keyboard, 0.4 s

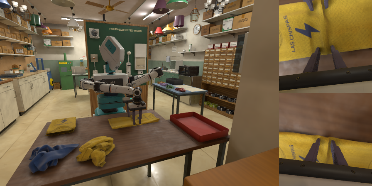R -18 489 1007, -2 100 6, -94 0 -34, 37. L -69 488 1148, 8 97 -23, -94 0 -34, 37. Base. Camera 1306, 0 24 97, 100 0 0

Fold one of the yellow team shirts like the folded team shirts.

R> r1 x10 L> x7
